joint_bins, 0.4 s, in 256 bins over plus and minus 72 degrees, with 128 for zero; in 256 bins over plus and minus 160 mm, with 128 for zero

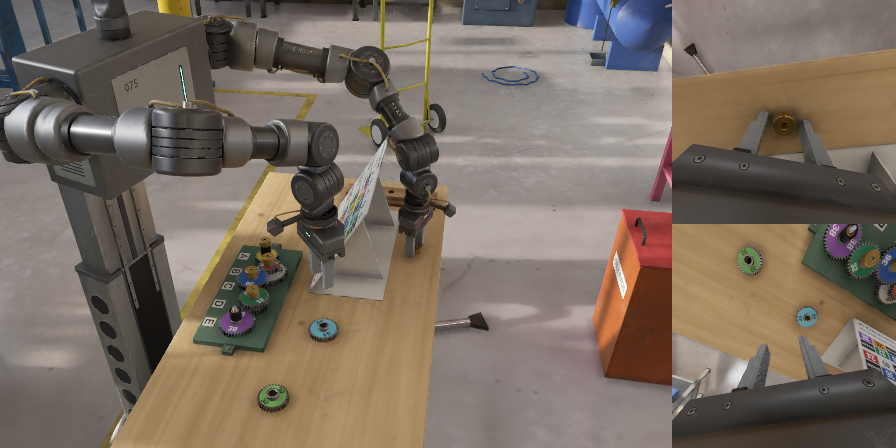R joints 100 4 -114 86 -68 12 115, 540 -54 225, 0 0 -100, -84 54 0, 41. L joints 78 33 -123 65 -49 6 -55, 567 378 14, 0 0 -100, -5 -100 0, 45. Torso joints 926. Base. Camera 1032 -856 988, -41 72 -56, 88 48 -2

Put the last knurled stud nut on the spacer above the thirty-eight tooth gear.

128 128 128 128 128 128 128 96 128 128 128 128 128 128 128 0 128 128 128 128
